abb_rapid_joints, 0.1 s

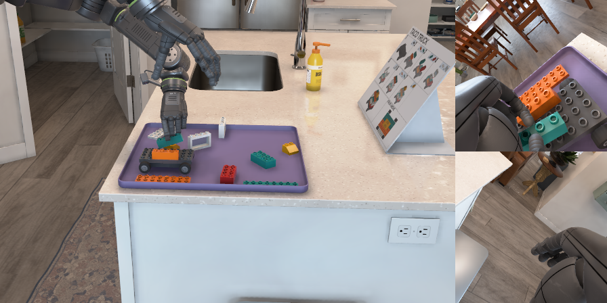R joints 120 29 -118 101 -103 61 -103, 576 -81 339, 0 0 -100, 100 0 0, 81, tips 13 -10 103, 18 89 104, 3 90 105, -11 90 102, -24 88 86. L joints 57 67 -85 93 114 -47 -74, 446 287 69, 0 1 -100, -18 98 1, 5, tips 15 -26 90, 15 -50 91, 6 -37 53, -8 -35 47, -18 -34 43. Torso joints 909. Base. Camera 779 -954 588, -14 91 -40, 99 15 1
T_ROB_R: MoveAbsJ [120.1,28.6,-117.8,100.9,-103.3,61.1,-102.7], vmax, fine, tool0;
T_ROB_R: g_MoveTo 80.6;
T_ROB_R: Set_thumb [12.6,-10.4,103.3];
T_ROB_R: Set_index [17.7,89.0,104.3];
T_ROB_R: Set_middle [3.3,89.6,105.3];
T_ROB_R: Set_ring [-10.5,89.9,102.2];
T_ROB_R: Set_little [-23.7,87.8,85.8];
T_ROB_L: MoveAbsJ [57.0,67.0,-85.2,92.8,113.8,-47.2,-73.6], vmax, fine, tool0;
T_ROB_L: g_MoveTo 5.2;
T_ROB_L: Set_thumb [14.8,-25.6,90.3];
T_ROB_L: Set_index [15.2,-49.5,91.5];
T_ROB_L: Set_middle [5.6,-37.2,52.9];
T_ROB_L: Set_ring [-8.4,-35.1,47.5];
T_ROB_L: Set_little [-18.4,-34.4,43.2];
Set_torso [908.5];
Set_base [0.0,0.0,0.0];

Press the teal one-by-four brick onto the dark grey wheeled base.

T_ROB_R: MoveAbsJ [120.2,28.6,-117.8,101.0,-103.3,61.1,-102.7], vmax, fine, tool0;
T_ROB_L: MoveAbsJ [55.9,65.9,-84.6,90.4,115.8,-49.8,-79.6], vmax, fine, tool0;
T_ROB_L: g_MoveTo 0.0;
T_ROB_L: Set_thumb [15.4,-32.7,87.1];
T_ROB_L: Set_index [16.2,-42.9,88.2];
T_ROB_L: Set_middle [5.6,-37.3,53.0];
T_ROB_L: Set_ring [-8.5,-35.2,47.2];
T_ROB_L: Set_little [-18.1,-34.4,43.2];
Set_base [0.0,0.1,0.0];
